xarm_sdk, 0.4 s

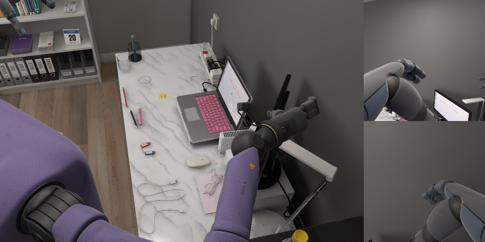R 536 -539 696, 84 24 -49, 46 -80 40, 83, tips 17 -11 104, 26 92 107, 7 92 107. L 329 78 852, 17 -78 -60, -92 8 -37, 83, tips 17 11 104, 26 -92 107, 7 -92 107. Camera -114 -643 1286, 58 38 -73, 55 -84 0
right.set_servo_cartesian([535.8, -538.9, 695.6, 141.1, -50.8, 61.9])
right.set_gripper_position(850)
right.move_thumb(16.7, -10.9, 104.2)
right.move_index(26.3, 91.8, 106.6)
right.move_middle(7.2, 91.8, 106.6)
left.set_servo_cartesian([328.9, 77.9, 851.8, -148.0, -45.2, -119.1])
left.set_gripper_position(850)
left.move_thumb(16.7, 10.8, 104.2)
left.move_index(26.3, -91.7, 106.6)
left.move_middle(7.2, -91.7, 106.6)

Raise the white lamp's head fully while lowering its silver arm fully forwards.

right.set_servo_cartesian([518.0, -546.6, 638.0, 141.4, -60.8, 60.9])
right.move_thumb(16.7, -10.8, 104.2)
left.set_servo_cartesian([330.4, 78.0, 851.3, -148.0, -45.3, -119.1])
